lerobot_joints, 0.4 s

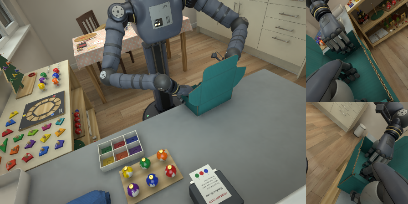R joints 37 32 -53 94 80 -67 -53, 461 -58 791, 0 9 -100, -4 100 9, 10, tips 16 36 123, 21 60 125, 4 62 124, -12 66 121, -27 63 109. L joints 44 40 -64 96 78 -56 -40, 474 93 777, 1 0 -100, -14 99 0, 50, tips 15 -14 124, 21 -79 125, 4 -79 125, -13 -80 121, -28 -82 109. Torso joints 686. Base. Camera 1078 -373 1410, -74 17 -65, 36 92 -17
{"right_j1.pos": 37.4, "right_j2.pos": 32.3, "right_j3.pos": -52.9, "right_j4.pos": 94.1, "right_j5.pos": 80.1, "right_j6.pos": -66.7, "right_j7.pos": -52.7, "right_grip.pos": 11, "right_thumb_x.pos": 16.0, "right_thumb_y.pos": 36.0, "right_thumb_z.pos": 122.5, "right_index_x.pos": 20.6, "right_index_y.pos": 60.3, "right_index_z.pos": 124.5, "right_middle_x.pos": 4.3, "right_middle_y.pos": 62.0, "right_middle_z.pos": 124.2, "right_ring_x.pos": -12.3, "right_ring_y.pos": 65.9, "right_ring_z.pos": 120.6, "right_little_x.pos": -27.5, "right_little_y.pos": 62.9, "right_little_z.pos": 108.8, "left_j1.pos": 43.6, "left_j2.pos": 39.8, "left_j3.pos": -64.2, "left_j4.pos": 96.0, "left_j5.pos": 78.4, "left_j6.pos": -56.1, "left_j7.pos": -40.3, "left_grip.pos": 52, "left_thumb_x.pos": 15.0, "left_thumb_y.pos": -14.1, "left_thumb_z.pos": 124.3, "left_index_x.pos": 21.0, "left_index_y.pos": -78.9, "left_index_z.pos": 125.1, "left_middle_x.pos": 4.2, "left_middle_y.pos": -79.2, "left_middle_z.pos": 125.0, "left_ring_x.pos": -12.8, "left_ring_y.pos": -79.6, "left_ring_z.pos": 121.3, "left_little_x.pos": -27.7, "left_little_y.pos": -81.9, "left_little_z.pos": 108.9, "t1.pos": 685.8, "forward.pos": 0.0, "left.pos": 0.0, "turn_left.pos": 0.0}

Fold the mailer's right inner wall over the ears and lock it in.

{"right_j1.pos": 39.4, "right_j2.pos": 30.8, "right_j3.pos": -54.8, "right_j4.pos": 93.0, "right_j5.pos": 77.7, "right_j6.pos": -69.0, "right_j7.pos": -49.5, "right_grip.pos": 0, "right_thumb_x.pos": 19.1, "right_thumb_y.pos": 65.9, "right_thumb_z.pos": 109.1, "right_index_x.pos": 20.5, "right_index_y.pos": 45.7, "right_index_z.pos": 119.2, "right_middle_x.pos": 4.2, "right_middle_y.pos": 55.7, "right_middle_z.pos": 122.4, "right_ring_x.pos": -12.3, "right_ring_y.pos": 63.3, "right_ring_z.pos": 120.6, "right_little_x.pos": -26.5, "right_little_y.pos": 59.5, "right_little_z.pos": 108.8, "left_j1.pos": 42.2, "left_j2.pos": 39.7, "left_j3.pos": -64.1, "left_j4.pos": 94.4, "left_j5.pos": 79.5, "left_j6.pos": -54.6, "left_j7.pos": -42.8, "left_grip.pos": 49, "left_thumb_x.pos": 14.8, "left_thumb_y.pos": -18.1, "left_thumb_z.pos": 125.0, "left_index_x.pos": 20.9, "left_index_y.pos": -81.3, "left_index_z.pos": 125.3, "left_middle_x.pos": 4.3, "left_middle_y.pos": -78.8, "left_middle_z.pos": 125.0, "left_ring_x.pos": -12.8, "left_ring_y.pos": -79.8, "left_ring_z.pos": 121.3, "left_little_x.pos": -27.7, "left_little_y.pos": -81.9, "left_little_z.pos": 108.9, "t1.pos": 685.0, "forward.pos": 0.1, "left.pos": 0.0, "turn_left.pos": 0.0}
